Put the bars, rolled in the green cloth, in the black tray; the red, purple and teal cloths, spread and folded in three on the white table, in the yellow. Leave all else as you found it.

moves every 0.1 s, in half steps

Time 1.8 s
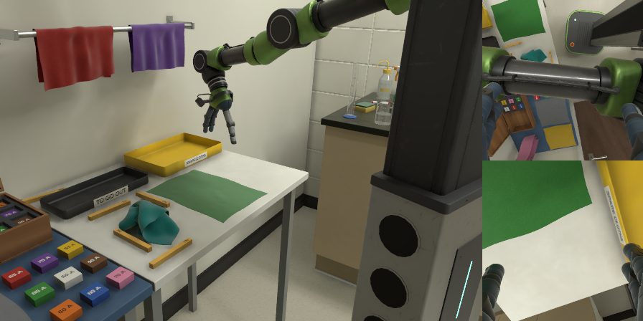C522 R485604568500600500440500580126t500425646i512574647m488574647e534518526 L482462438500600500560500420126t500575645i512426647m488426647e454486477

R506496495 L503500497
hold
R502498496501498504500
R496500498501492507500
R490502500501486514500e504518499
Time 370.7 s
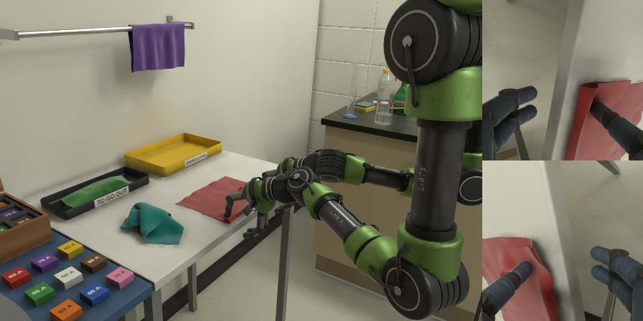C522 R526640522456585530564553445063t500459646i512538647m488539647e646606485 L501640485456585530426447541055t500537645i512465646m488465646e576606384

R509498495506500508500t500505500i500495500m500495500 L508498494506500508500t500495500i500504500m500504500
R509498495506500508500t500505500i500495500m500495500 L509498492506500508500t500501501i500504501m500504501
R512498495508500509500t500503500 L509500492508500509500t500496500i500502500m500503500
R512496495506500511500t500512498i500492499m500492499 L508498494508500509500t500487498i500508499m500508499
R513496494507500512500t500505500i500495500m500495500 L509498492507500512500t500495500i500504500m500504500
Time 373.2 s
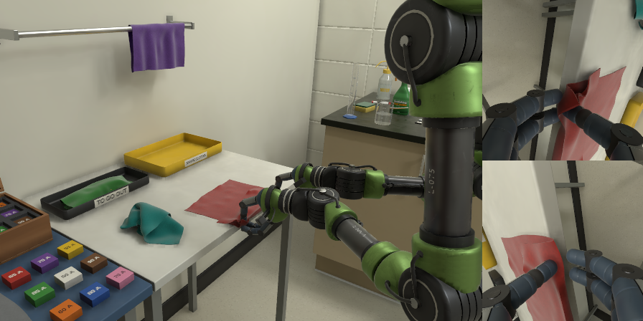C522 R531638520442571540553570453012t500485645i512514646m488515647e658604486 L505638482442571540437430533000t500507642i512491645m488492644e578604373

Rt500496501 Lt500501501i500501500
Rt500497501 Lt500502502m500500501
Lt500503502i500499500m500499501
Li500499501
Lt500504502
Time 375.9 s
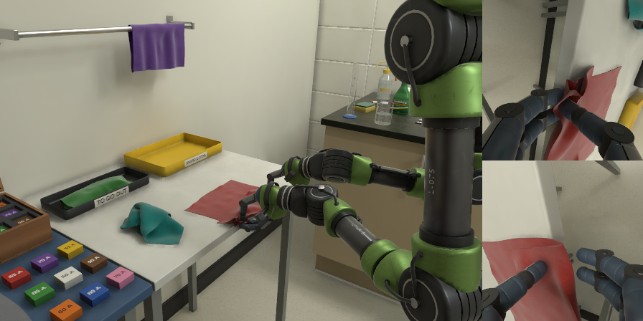C522 R528638520455583531563555445030t500475644i512523645m488521646e650606485 L504636482442571540437430533000t500504644i512493648m488494648e578604374

R507504496511500517500t500513496i500491498m500490497
R507502496511500517500t500503501i500497501m500499501
R509502495511500517500t500502501i500497501m500499501
R509502495511500514500t500503500i500497500m500498500
R506502495510500512500t500518493i500486495m500486495
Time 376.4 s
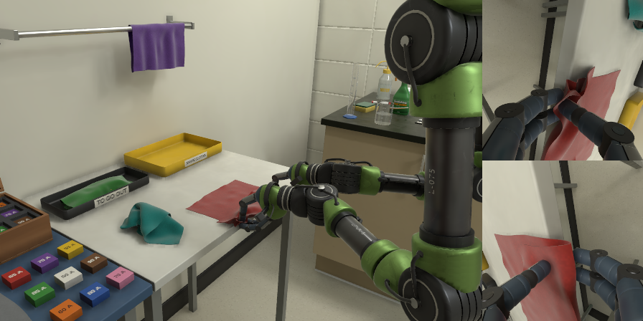C522 R530638519445574538556567451022t500479645i512518646m488517646e656604486 L504636482442571540437430533000t500504644i512493648m488494648e578604374

R505502496508500509500t500529485i500478490m500477490
Rt500497501i500503501m500503501
Rt500502501i500500501m500500501
Rt500510496i500493498m500494498
R500502500t500514494i500489496m500489496
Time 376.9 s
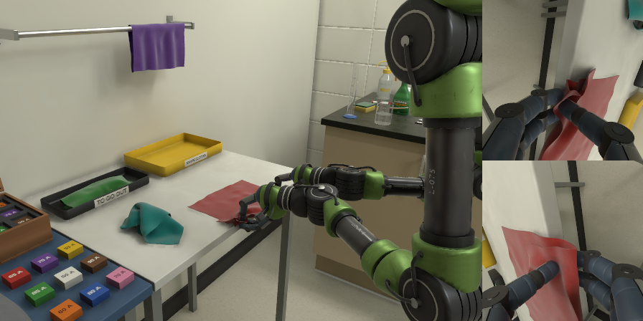C522 R530638519442571541553571453002t500489642i512509643m488508643e658604486 L504636482442571540437430533000t500504645i512493648m488494648e578604374

Rt500510496i500492498m500493498
Rt500506499i500497500m500497500
Rt500504499i500498500m500498500
Rt500502500i500499500m500500501
Rt500503500m500499500
R498502501t500507498i500495498m500496498
R498498501t500512495i500491496m500491496
R498494504t500517491i500486494m500486493
R498490504t500522487i500482491m500483491
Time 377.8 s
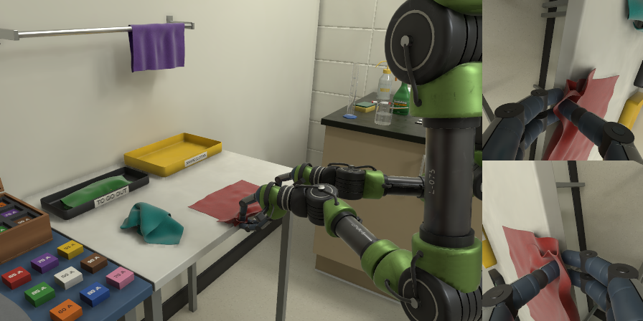C522 R530637519442571540553570453000t500491642i512507644m488506644e658604486 L504636482442571540437430533000t500504644i512493648m488494648e578604374

R497490503m500483491
hold
hold
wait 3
R500500503
hold
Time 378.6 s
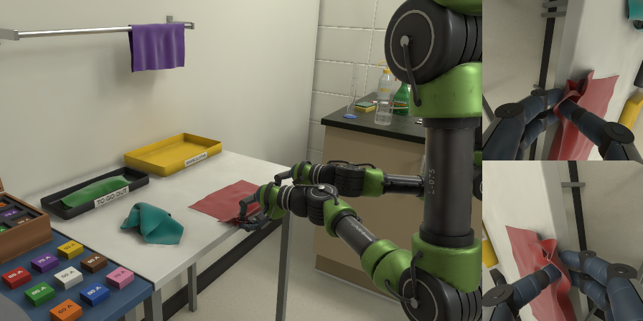C522 R530636519442571540553570453000t500493641i512506644m488505643e657604486 L504636482442571540437430533000t500504644i512493648m488494648e578604374

R497502503
R498502501
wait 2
R505498496 L502500499
R509496495 L508498494
R517494489 L518496488
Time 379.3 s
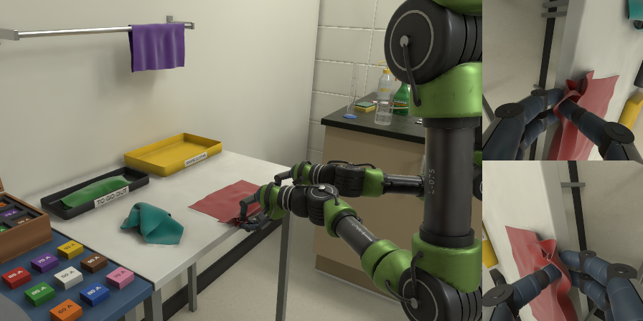C522 R530636519442571540553570453000t500493641i512506644m488505643e658604486 L505636482442571540437430533000t500504645i512493648m488494648e578604373

R523492484 L528492480
R529490479 L538490474
R533488478 L541488471
R532488479m500484492 L541488471
R530490480 L535490474
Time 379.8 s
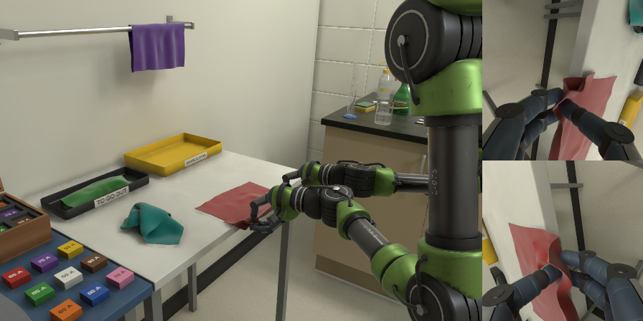C522 R536634515442571540553570453000t500493641i512506644m488505643e663602488 L512634477442571540437430533000t500504645i512493648m488494648e578602366

R523492484 L529492479
R517496489 L520494486
R508496494 L512496493
hold
hold
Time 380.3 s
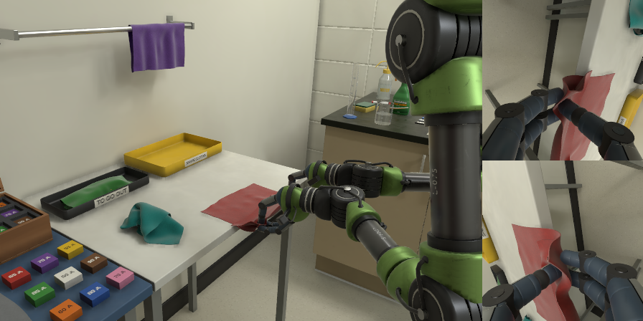C522 R539633513442571540553570453000t500493641i512506644m488505644e666601490 L516633474442571540437430533000t500504645i512493648m488494648e577600362

hold
hold
hold
hold
L500500500
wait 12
R500498500 L506498498
R500496500499500498500 L507494496499500498500
R500492503497500497500 L511490494497500497500
R498488504496500495500 L509486495495500494500
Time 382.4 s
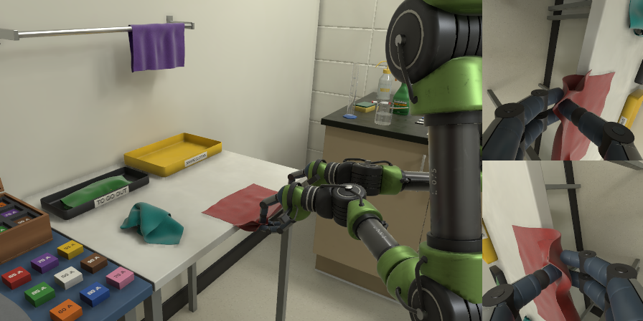C522 R539633513443572540554569452000t500493641i512506644m488505644e666601490 L517632474443572539436431533000t500504645i512493648m488494648e576600361

R495484507495500494500 L504482499494500492500
R492482506492500491500 L497478503494500489500
R489478509491500486500 L489472509493500488500
R488476510490500485500 L482466512490500485500
R485474513489500483500 L477464516489500483500
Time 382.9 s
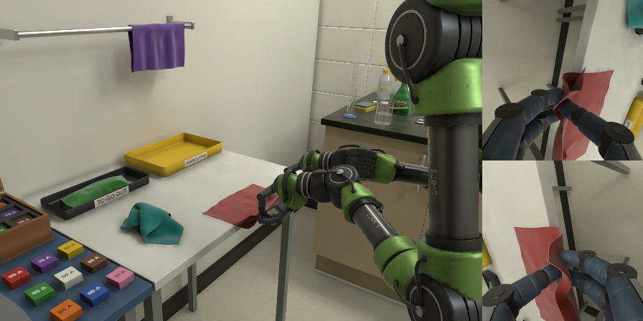C522 R537629515450579535560561448000t500493641i512506644m488505644e662603487 L516627475450579535430439537000t500504645i512493648m488494648e577602365

R483474514486500480500 L472464520486500480500
R480476514485500479500 L469468523485500479500
R479480515484500477500 L468472524484500477500
R474484519483500476500 L463480525483500476500
R471488521481500474500 L460484527481500474500
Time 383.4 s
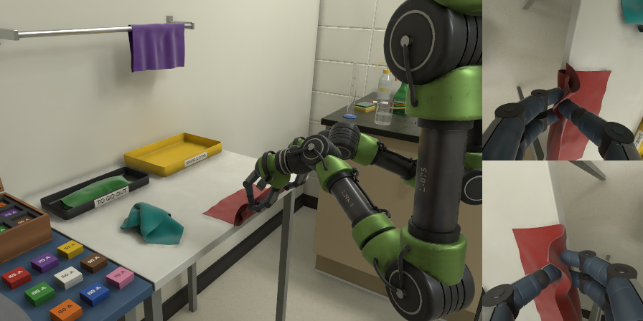C522 R532624518464590525568544442000t500493641i512506644m488505644e649606485 L509621480464590525421456543000t500504645i512493648m488494648e576606381

R465490523479500471500 L454488532479500471500
R462492526478500467500 L451490535477502469500
R462492529478500467500 L449492536478502467500
R463494528479500468500 L449494536479500468500
R465498526480500472500 L453498534480500472500
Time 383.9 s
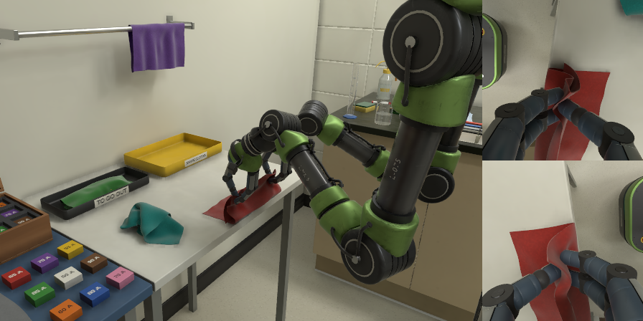C522 R524624524486599510576517437000t500493641i512506644m488505643e624607489 L498620487487599509414484549000t500504644i512493648m488494648e564607406

R468502524481500474500 L457502530483500476500
R469506523484500477500 L460512527484500477500
R471510521485500479500 L462518526485500479500
R472516520486500480500 L463524525486500480500
R472518520488500482500 L467528522488500482500
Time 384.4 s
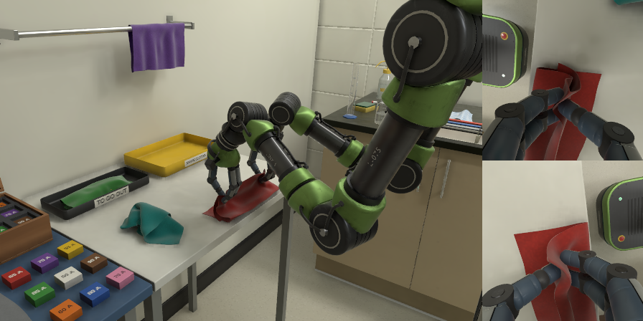C522 R518626529504600497577496436000t500493641i512506644m488505643e607603495 L490624493504600497413505549000t500504644i512493648m488494648e551602421

R474522519489500483500 L469532523489500483500
R477522519490500485500 L471534521490500485500
R481522515491500489500 L476530517493500488500
R486518511494500492500 L481524515494500492500
R492510506496500495500 L489514509496500495500
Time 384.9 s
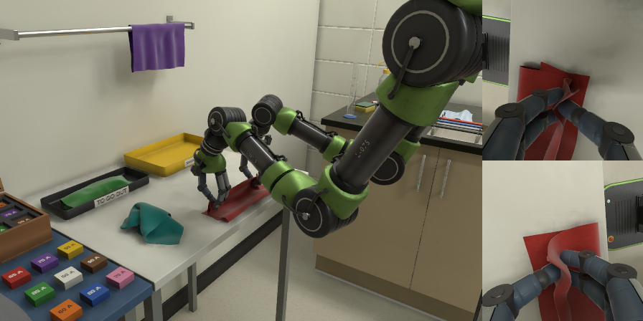C522 R513631532514599491576483437000t500493641i512506644m488505643e597600499 L484631498514599490414517549000t500504644i512493648m488494648e544597429

hold
hold
hold
hold
R502500499
hold
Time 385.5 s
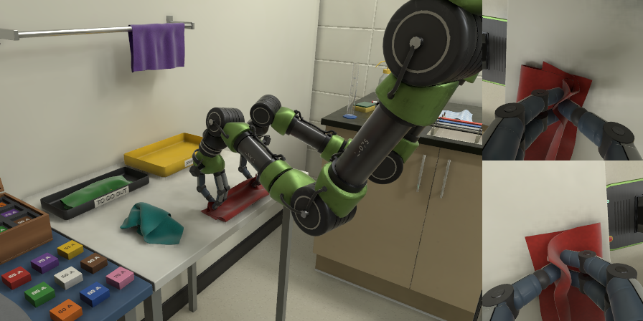C522 R513631532514599490576483437000t500493641i512506644m488505643e596599499 L484631498514598490414518549000t500504644i512493648m488494648e543597430

R503500497
hold
hold
hold
R500500500t500519489i500484492m500485492 L502500499t500472481m500527485
Rt500515492i500486494m500488494 L502502499t500479487i500522488m500520489
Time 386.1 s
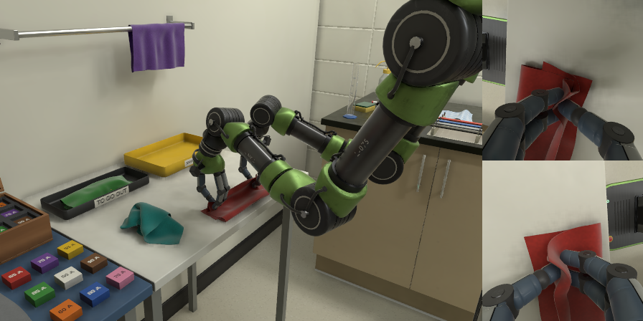C522 R513632532514599490576483437000t500493641i512506644m488505643e597599499 L484631498514598490414517549000t500504644i512493648m488494648e543597430

R497502503t500510496i500491497m500492497 L503502497t500496497i500507495m500505496
R495502504t500508497i500492497m500494498 L502502496t500504501i500500498m500499499
R494502505t500505499i500496498m500497499 L502502496t500512501i500493498m500492499
R494500505t500496502i500504501m500505501 L502502496t500509501i500497498m500496499
R494500505t500490503i500510502m500511502 L502502499t500514501i500490499m500490499
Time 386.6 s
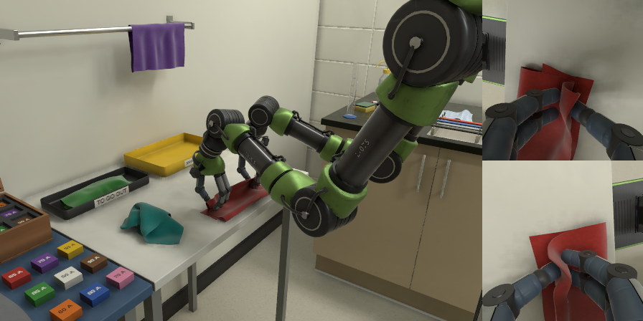C522 R512632533514598490576483437000t500492643i512508645m488507645e596599500 L484632497514598490414518549007t500513645i512489646m488489646e543597429

R492500506t500490503 L498500501t500504500i500496500m500496500
R491500508t500489502i500510501m500511501 L495498504t500506500i500493500m500493500
R491498508t500494501m500506501 L491498505t500503500i500495501m500495501
R491500508t500494500i500506500m500506500 L489498506t500505500i500494500m500494500
R489498509t500496500i500505500m500504500 L488500507m500495500
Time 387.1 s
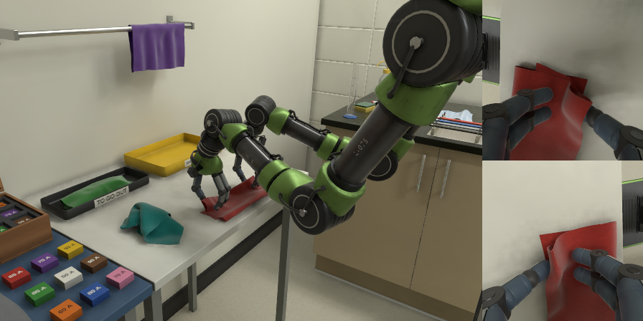C522 R509633535514598490576483437024t500479645i512520646m488520646e594598501 L482632499514598490414518549024t500521646i512480646m488480646e542596430

R489498509t500495500i500505500m500505500 L488500507t500504500i500495500m500495500
R491496508t500496500i500504500m500505500 L489496506501500502500t500504500m500496500
R492486506504500505500t500496500i500504500m500505500 L491484505504500505500t500504500i500495500m500496500
R494472505506500508500t500496500i500504500m500504500 L494472505506500508500t500504500i500496500m500496500
R497460503510500515500i500504500m500504500 L497462503510500515500t500504500i500496500m500496500
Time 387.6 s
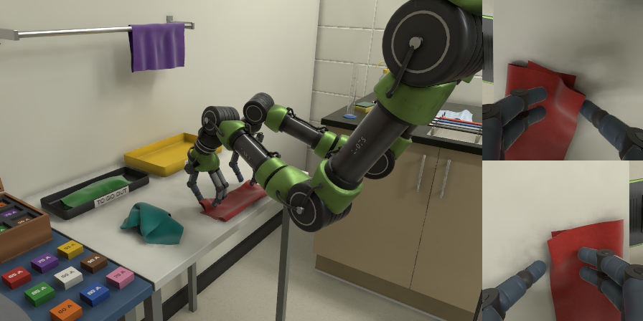C522 R507630537511599492576486437036t500473645i512526646m488526646e592597502 L480630500512599492414514549035t500527646i512474646m488474646e541595431

R500458500512500518500t500496500i500504500m500504500 L500458500512500518500t500504500i500496500m500496500
R508468494514500520500i500503500 L508468494514500520500m500497500
R518480488514500520500t500497500i500504500m500503500 L518480488514500520500t500503500i500496500m500496500
R532492476514500520500t500498500 L533492478514500520500
R543496467515500521500t500497500i500503500m500503500 L547494472515500521500t500503500i500497500m500497500
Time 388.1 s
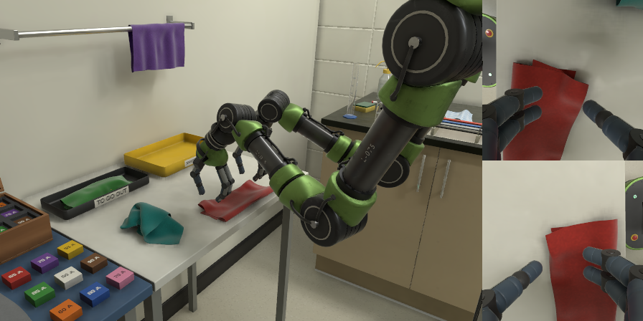C522 R510625535496600502577504436045t500469645i512531646m488530646e600601498 L482624498497600502413496550045t500531646i512469646m488469647e547600425

R551496461515500521500i500502500 L556496464515500521500m500498500
R554496458515500521500t500497500i500503500m500503500 L559496462515500521500t500503500i500497500m500497500
R552496460515500521500 L558498463515500521500
R546500465515500521500t500497500i500503500m500503500 L549500468515500521500t500504500i500496500m500496500
R538506471516500523500 L541506474516500523500
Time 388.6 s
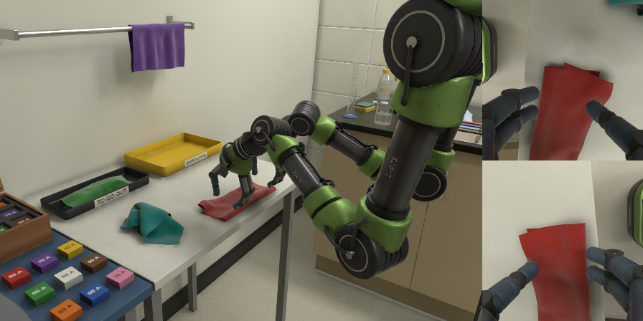C522 R520624527480597514574524438052t500465645i512534646m488534646e620606490 L494624491480597514416476548052t500535646i512466646m488466647e562606409

R533516478517500524500t500497500i500503500m500503500 L533514478516500523500t500504500i500496500m500496500
R529524482517500524500 L530526480517500524500t500504500i500496500m500496500
R526530484516500523500t500497500i500503500m500503500 L526532481516500526500t500504500i500496500m500496500
R520530484514500520500 L521532485514500520500t500504500i500496500m500496500
R515524487510500515500 L517524489510500515500
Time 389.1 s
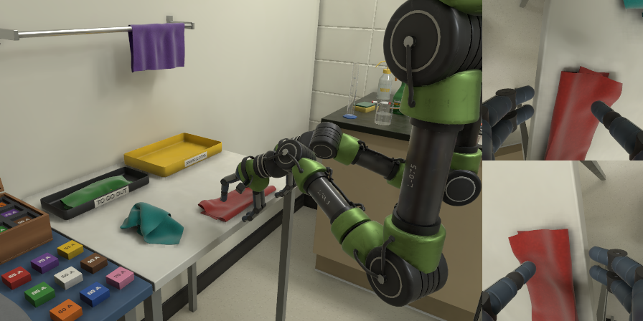C522 R525629524464590525568544442058t500462645i512537646m488537646e639607486 L499629488464590525421456544063t500541646i512461646m488461646e572607393

R509514492506498511500 L511516494
L505508496504500505500
R502502499501500502500
hold
hold
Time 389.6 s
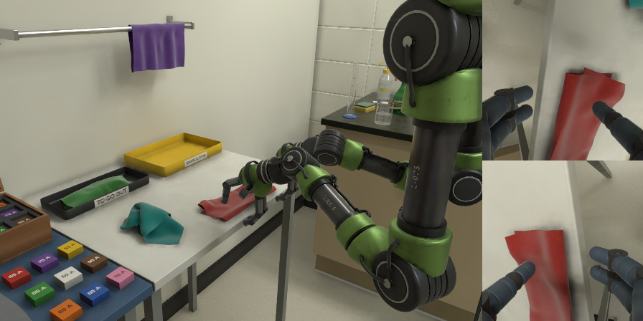C522 R526631523461588527567547443059t500461645i512537646m488537646e643607485 L500631487461588527423453543065t500542646i512460646m488460646e573607389

R502498499
hold
hold
R503496500 L503498497
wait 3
R500506500t500498500i500502500m500503500 L501506502t500503500i500497500m500497500
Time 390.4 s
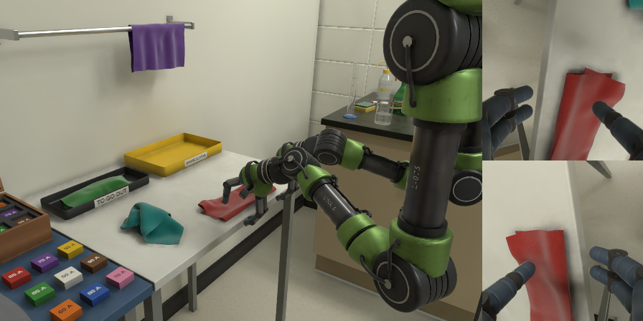C522 R526630523461588527567547443059t500461645i512537646m488537646e643607485 L500631487461588527423453543065t500542646i512460646m488460646e573607389

R500512500t500496500i500504500m500504500 L501514502t500504500i500496500m500496500
R500524500i500504500m500504500 L503524503t500505500i500495500m500495500
R500532500t500496500i500504500m500503500 L503532503
R500538500t500497500i500504500m500503500 L504538505t500504500i500495500m500495500
R500538500t500496500i500504500m500504500 L504538505t500504500
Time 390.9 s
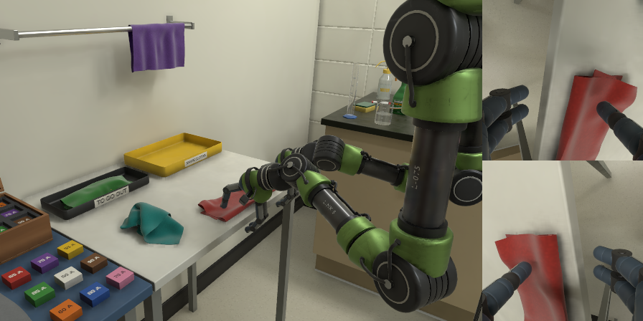C522 R525636523461588527567547443068t500457645i512542646m488542646e643607485 L500636488461588527423453543075t500547646i512454646m488454647e573607389

R500530500m500504500 L503532503t500505500i500495500m500495500
R502522499t500500501i500500501m500501500 L503524503t500501500i500499500m500499500
R502512499t500501500i500499500m500499500
R504506499501500502500t500504500i500496500m500496500 Lt500496500i500504500m500504500
R504504499501500502500t500507500i500495500m500495500 L503504497501500502500m500503500
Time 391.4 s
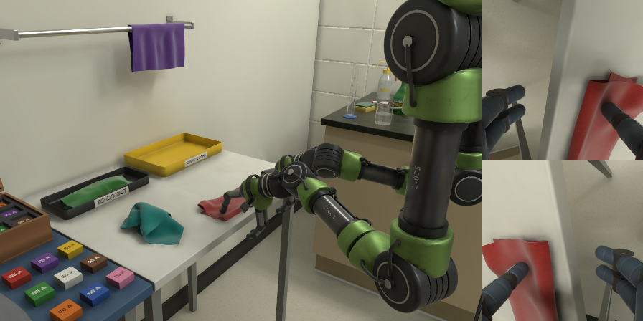C522 R525640523461588527567548443072t500454645i512543647m488543646e644606485 L500641489461588527423453542082t500551645i512452646m488452647e573607389

R506504498503500503500t500501500i500497500m500497500 L505502496503500503500t500486500i500510500m500510500
R506502498504500505500t500506500i500496500m500496500 L506502495502500506500t500499500i500504500m500505500
R507502496504500505500t500517498i500489499m500489499 L508500494502500506500t500489500i500507500m500507500
R509500495505500506500t500502500i500499500m500498500 L509500492505500506500t500499500i500502500m500503500
R509500492504500507500t500512499i500491499m500491499 L509498492505500506500t500490500i500507500m500507500
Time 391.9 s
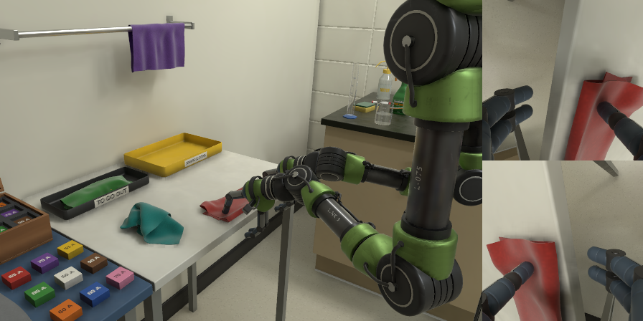C522 R526640523457585530565552445057t500460645i512534646m488534646e647606485 L501641488457585529425448541069t500546645i512460646m488460647e574607386

R509502492505500509500t500501500i500499500m500500501 L511498491506500508500t500497500i500503500m500503500
R511500494505500509500t500511499i500492499m500493499 L511496491506500511500t500491500i500505500m500505500
R511500494508500509500t500500501i500499501m500499501 L511496491506500511500t500495500i500504500m500504500
R511498494508500509500t500509499i500494499m500494499 L511496491508500509500t500486498i500511498m500511498
R511498494508500509500t500503501i500499501m500498501 L509496492508500509500t500495500i500505500m500504500
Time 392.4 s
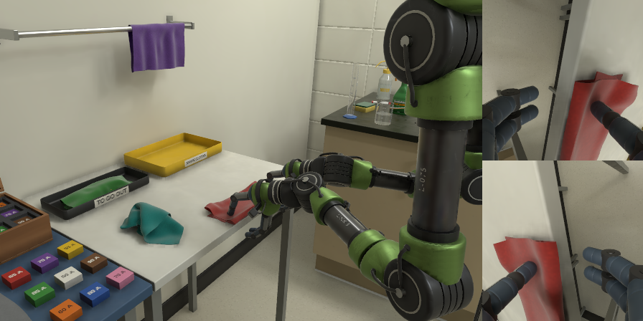C522 R528640522452581534561559447050t500463645i512530646m488530646e652605485 L503640486451581533429441539053t500538645i512467646m488468646e576606381

R509496492506500511500t500505500i500496500m500496500 L509496492508500509500t500495500i500504500m500505500
R511498494506500511500t500504501 L509498492506500511500t500496501i500502501
R508498494506500511500t500505500i500496500m500496500 L509496492506500511500i500504501m500504501
R508496494506500508500t500505500 L509496492506500508500t500495500i500504500m500504500
R506498495506500508500t500505500i500495500m500495500 L508496494506500508500t500495500i500505500m500505500
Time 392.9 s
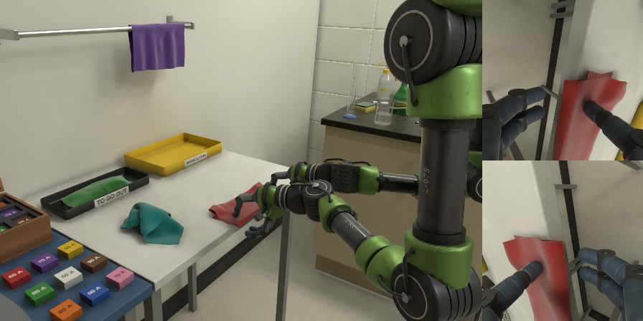C522 R530639521446575537557566450038t500470646i512525646m488525646e656604485 L505639485446575537433435536039t500530645i512473647m488474647e577605377

R507498496505500506500t500505500 L506498495505500506500t500495500i500505500m500505500
R506498498504500505500t500505500i500495500m500495500 L506498495504500505500t500495500i500505500m500505500
R506498498503500503500t500505500 L505498496503500503500t500495500i500505500m500505500
R503500497503500503500t500505500 L503498497503500503500t500495500
Rt500505498i500497499m500497499 Lt500498500i500501500m500501500
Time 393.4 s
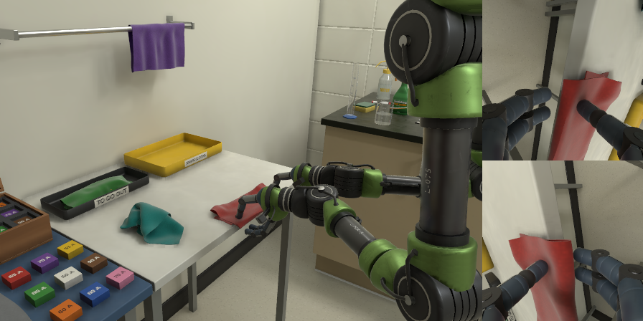C522 R531639521443572540554569452027t500476646i512520646m488520646e658604486 L506639484443572540436431534026t500524646i512480646m488480647e577605375

Rt500511496i500492498m500492498 Lt500492497i500506498m500506498
Rt500503499i500499500m500499500 Lt500497500i500501500m500501500
Rt500508498i500496499m500496499 Lt500495498i500503499m500503499
Rt500512497i500494498m500494498 Lt500492498i500505499m500505499
Lt500490497i500507498m500507498
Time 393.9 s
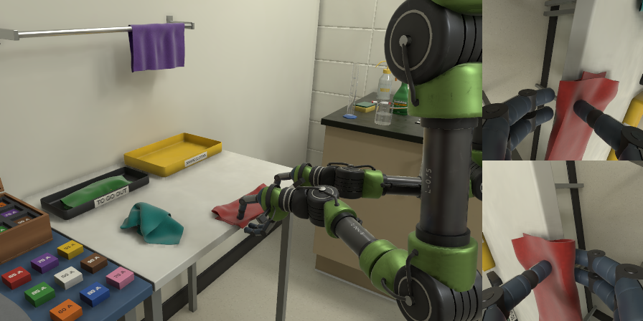C522 R531638521443571540554570452017t500481644i512514645m488514645e658604486 L506638484443572540436431533018t500520644i512484645m488484646e577605375

hold
Rt500507498i500499500m500498500 Lt500494498i500503499m500503499
Lt500495499i500501500
Rt500504499i500501501m500501501 Lt500497500i500499501m500500501
Rt500503500i500501501m500502501 Lt500498500i500498501
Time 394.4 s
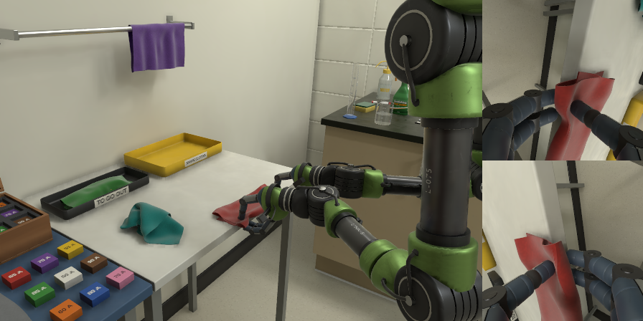C522 R530638520442571540553570453010t500484644i512511644m488511644e658604486 L506638484443572540436430533011t500517644i512489644m488488645e577605375

Rt500502500i500502501 Lm500500501
Rt500501500i500502501m500503501 Lt500499500i500498501m500499500
R501506502t500501500i500502501 Li500498501m500499500
Rt500500501i500502501 Lt500500501i500498501
Ri500502501m500502501
Lt500500501m500499501
Rt500501500 Li500499500
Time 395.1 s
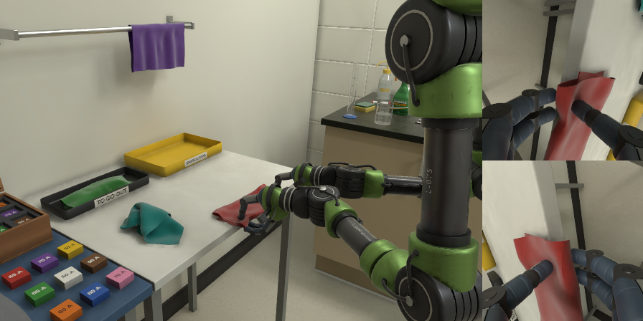C522 R531638520442571540554570453017t500481645i512515646m488515646e658604486 L506638484443572540436430533015t500518645i512486646m488486646e577605375

hold
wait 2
R498502501500500500500t500502500 L499502498498500501500t500498499i500501500m500501499
R498498501501500502500t500508498i500496499m500496499 L497498500500500503500t500493498i500504499m500505498
R500496503t500517493i500488495m500488495 L497494500t500484493i500512496m500512495
R500492503t500526487i500480491m500480491 L497492500t500475487i500519492m500519491
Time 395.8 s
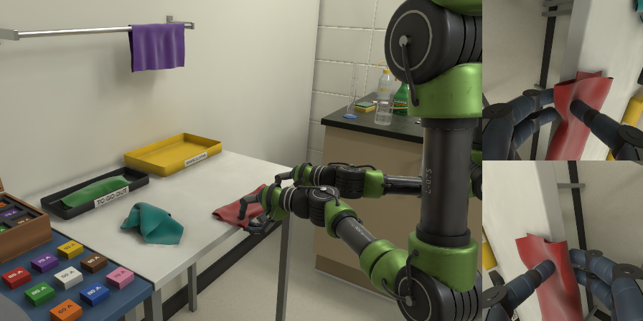C522 R531638521442571541553571453009t500485644i512511645m488512645e658604486 L506638484442571540437430533008t500515644i512489645m488489645e577605375

R501490502t500527485i500480490m500480490 L499488498t500473485i500520490m500520490
R501490502t500522488m500484493 L499490498t500478488i500516492
R500492500 L499492498m500518492
R500494500
Ri500483492
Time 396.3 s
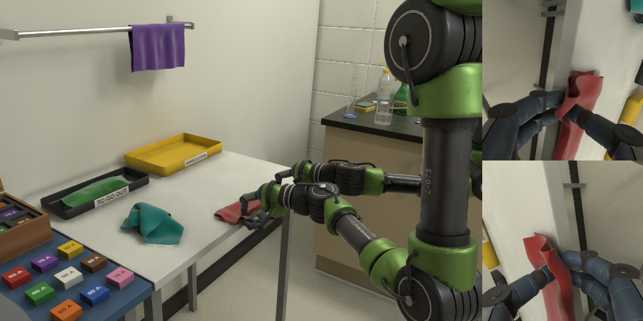C522 R530636521442571540553570453000t500491642i512508643m488506643e658604486 L505636484442571540437430533000t500507640i512495643m488491644e577605375

Lm500519491
hold
hold
R504494499501500504500 L503494497503500503500
R506486498504500507500 L506486495505500506500i500515493
R507478496506500511500 L506478495508500509500
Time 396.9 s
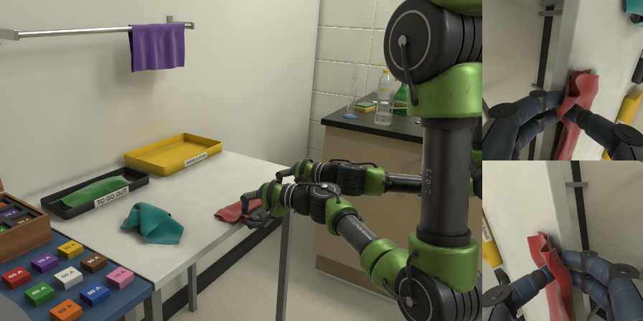C522 R531634521440569541551572454000t500491642i512507644m488506643e659604486 L506634484441569541439428532000t500507640i512495643m488493644e577604374

R506470498509500511500 L505470496510500512500
R500464500510500515500 L498464501513498515500t500481490
R494460505511502520500 L494460505514498517500
R489460509511502522500 L489460506517498517500
R488460510511502522500 L488460507517498517500t500480489m500518491
